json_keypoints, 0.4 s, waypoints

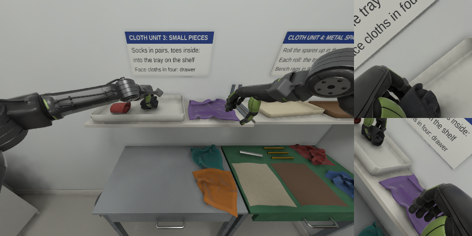R 463 -203 1255, 24 11 -96, 87 41 27, 51, tips 15 14 124, 21 79 125, 4 80 125, -13 81 121, -28 83 110. L 681 136 1203, 46 -4 -89, -88 7 -46, 20, tips 16 -27 124, 21 -61 126, 4 -62 125, -12 -56 122, -28 -90 109. Base. Head 0 32. Camera 114 -1 1461, 85 0 -53, 0 -100 0
{"right": {"points": [434.1, -215.9, 1371.1, 432.5, -217.3, 1246.0, 494.1, -188.5, 1264.8], "thumb": [14.9, 14.1, 124.4], "index": [21.0, 79.5, 125.4], "middle": [4.2, 79.7, 125.3], "ring": [-12.5, 80.6, 121.4], "little": [-27.9, 82.6, 109.5]}, "left": {"points": [625.5, 141.0, 1309.3, 663.4, 137.6, 1193.8, 698.3, 134.8, 1212.1], "thumb": [15.7, -26.9, 124.1], "index": [20.9, -60.8, 125.6], "middle": [4.2, -61.9, 125.1], "ring": [-12.2, -56.1, 121.8], "little": [-27.8, -90.4, 108.8]}, "base": [0.0, 0.0, 0.000], "head": [0.000, 0.559]}

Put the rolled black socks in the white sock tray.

{"right": {"points": [434.2, -215.9, 1371.0, 432.4, -217.5, 1245.9, 494.3, -188.5, 1264.7], "thumb": [15.0, 13.7, 124.4], "index": [21.0, 79.0, 125.4], "middle": [4.1, 80.3, 125.3], "ring": [-12.5, 80.5, 121.3]}, "left": {"points": [614.7, 144.0, 1302.1, 651.4, 140.9, 1186.3, 685.3, 138.1, 1203.4], "thumb": [15.5, -28.0, 123.9], "index": [20.9, -60.7, 125.3], "middle": [4.1, -61.6, 125.0], "ring": [-12.3, -55.7, 121.7], "little": [-27.4, -90.5, 108.9]}, "base": [0.0, 0.1, 0.000]}
